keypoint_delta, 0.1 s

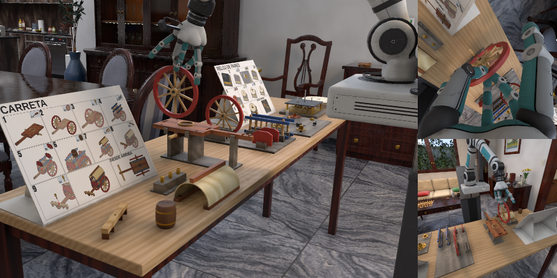R -89 155 1388, -32 93 19, 50 -1 87, 6, tips 0 -11 146, 91 -30 145, 6 9 147, -6 9 146, -91 -30 144. Base. Camera 1276, 1 27 96, 100 -3 0

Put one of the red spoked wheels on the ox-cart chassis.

R478508458503500503498500496t500522485i500500500m489483487r511483487l501500501 B500500500
